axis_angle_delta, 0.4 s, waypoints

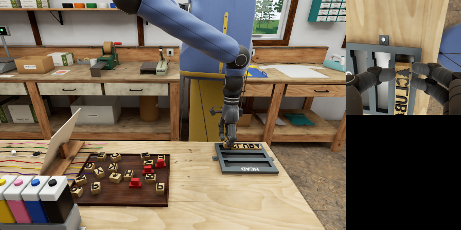R 562 123 45, 11 3 -99, -96 -24 -11, 26, tips 0 -25 159, 15 24 160, -15 24 160. Base. Camera 1360 93 554, -87 -23 -44, -25 97 0

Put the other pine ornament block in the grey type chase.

position: 0.0 0.0 -0.5; rotation: 0.38 -0.67 -0.64 0.1; gripper: 1.1; thumb: 0.0 0.5 -0.3; index: 0.0 -0.4 -0.1; middle: 0.0 -0.5 -0.2
base: 0.0 0.0 0.0
